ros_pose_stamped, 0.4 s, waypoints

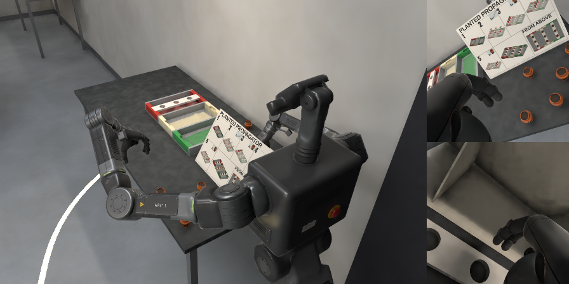R 522 -316 61, 0 0 -100, 4 100 0, 64, tips 15 7 125, 24 87 125, 6 87 125, -10 40 66, -22 39 60. L 523 296 333, -1 0 -100, -20 98 0, 72, tips 15 -3 124, 24 -90 126, 6 -90 125, -10 -40 66, -21 -39 60. Base. Camera -513 628 1157, 68 -44 -59, -54 -84 1
right_pose: {position: {x: 0.5218, y: -0.3159, z: 0.0614}, orientation: {x: -0.018, y: -1.000, z: -0.001, w: 0.001}}
right_gripper: {position: 0.0644}
right_thumb: {thumb_x: 0.0152, thumb_y: 0.0072, thumb_z: 0.1246}
right_index: {index_x: 0.0239, index_y: 0.0865, index_z: 0.1255}
right_middle: {middle_x: 0.0065, middle_y: 0.0867, middle_z: 0.1250}
right_ring: {ring_x: -0.0099, ring_y: 0.0402, ring_z: 0.0665}
right_little: {little_x: -0.0216, little_y: 0.0390, little_z: 0.0600}
left_pose: {position: {x: 0.5229, y: 0.2959, z: 0.3329}, orientation: {x: 0.102, y: -0.995, z: 0.000, w: 0.003}}
left_gripper: {position: 0.0718}
left_thumb: {thumb_x: 0.0151, thumb_y: -0.0032, thumb_z: 0.1241}
left_index: {index_x: 0.0240, index_y: -0.0902, index_z: 0.1257}
left_middle: {middle_x: 0.0061, middle_y: -0.0898, middle_z: 0.1249}
left_ring: {ring_x: -0.0098, ring_y: -0.0399, ring_z: 0.0659}
left_little: {little_x: -0.0211, little_y: -0.0394, little_z: 0.0598}
base: {forward: 0.0000, left: 0.0000, turn_left: 0.000}

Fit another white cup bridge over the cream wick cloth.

right_pose: {position: {x: 0.5223, y: -0.3150, z: 0.0145}, orientation: {x: -0.014, y: -1.000, z: 0.002, w: -0.002}}
right_gripper: {position: 0.0649}
right_thumb: {thumb_x: 0.0148, thumb_y: 0.0073, thumb_z: 0.1245}
right_index: {index_x: 0.0240, index_y: 0.0867, index_z: 0.1255}
right_middle: {middle_x: 0.0065, middle_y: 0.0869, middle_z: 0.1250}
right_ring: {ring_x: -0.0100, ring_y: 0.0405, ring_z: 0.0659}
right_little: {little_x: -0.0209, little_y: 0.0388, little_z: 0.0596}
left_pose: {position: {x: 0.5230, y: 0.2962, z: 0.3327}, orientation: {x: 0.102, y: -0.995, z: 0.000, w: 0.003}}
left_gripper: {position: 0.0717}
left_thumb: {thumb_x: 0.0151, thumb_y: -0.0029, thumb_z: 0.1241}
left_index: {index_x: 0.0239, index_y: -0.0908, index_z: 0.1256}
left_middle: {middle_x: 0.0061, middle_y: -0.0904, middle_z: 0.1249}
left_ring: {ring_x: -0.0098, ring_y: -0.0399, ring_z: 0.0658}
left_little: {little_x: -0.0208, little_y: -0.0395, little_z: 0.0600}
base: {forward: 0.0001, left: -0.0001, turn_left: 0.000}
